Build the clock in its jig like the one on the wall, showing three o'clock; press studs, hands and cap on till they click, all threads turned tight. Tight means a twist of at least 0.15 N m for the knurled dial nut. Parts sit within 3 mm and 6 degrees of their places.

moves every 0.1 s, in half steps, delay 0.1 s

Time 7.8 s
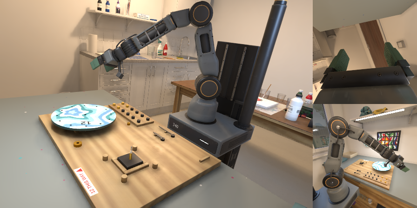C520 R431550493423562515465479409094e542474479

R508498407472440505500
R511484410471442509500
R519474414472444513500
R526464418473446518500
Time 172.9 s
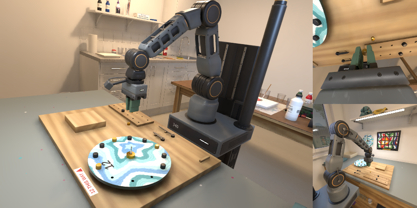C520 R485573426500600501434499575014e544475464

R534502395
R534502395
R533500393
R532500395
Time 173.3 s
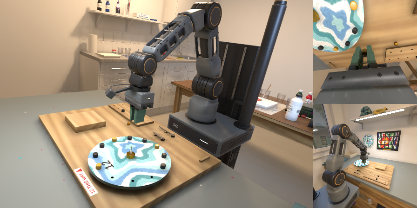C520 R492573403500600501434500575014e543477455

R532502395
R534502393
R534502393
R534502395
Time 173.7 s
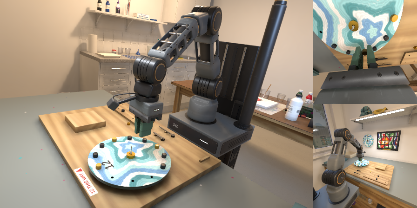C520 R499573380500600501434500575014e542482444

R531504397
R530512400
R527520412
R519528437
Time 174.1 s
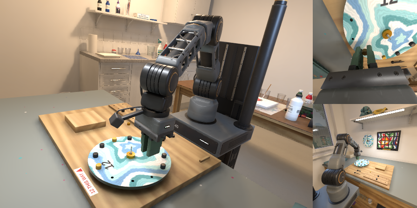C520 R506575359500600501434500575014e541491430

R509532465
R504528486
R501518496
hold
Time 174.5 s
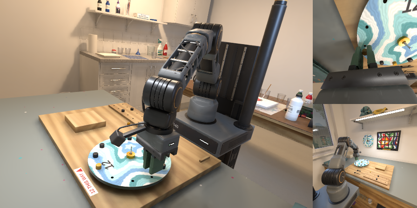C520 R508581352500600500434500575014e541497423

hold
hold
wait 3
R500502500
hold
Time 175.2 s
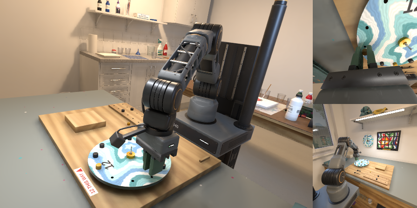C520 R508582352500600500434500575014e541498423

hold
hold
R500508500
R500518500
R500520500
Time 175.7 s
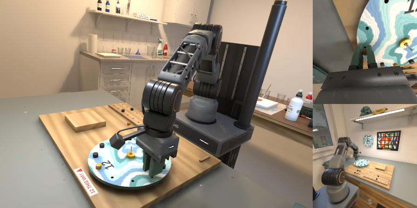C520 R508583352500600500434500575014e541498423

R498514501
R497510503
R497506505
R497508503
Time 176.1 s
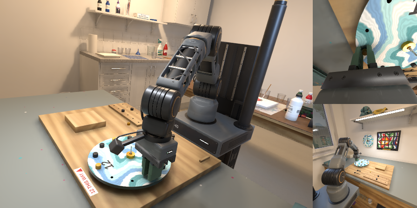C520 R508586352500600500434500575014e540499422

R497514503
R497518503
R497520503
hold
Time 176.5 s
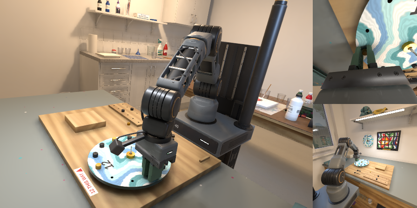C520 R508586352500600499434501575014e540499422

R497518503
R498512501
R500504500
R500498500
R500492500
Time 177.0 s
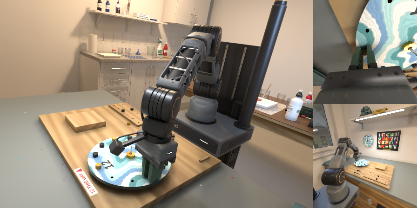C520 R508586352500600500434500575014e540499422

R500492500
R500494500
hold
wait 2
R500502500
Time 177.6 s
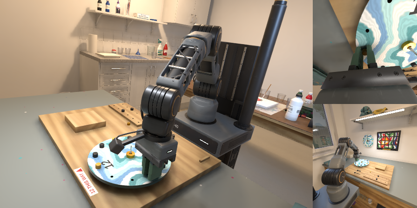C520 R508585352500600500434500575014e540499422

R500504500500500500512
R500504500
hold
hold
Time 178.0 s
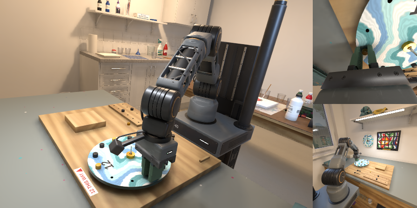C520 R508586352500600500434501575021e540499422

hold
hold
R498472506
R495444517
R483442549
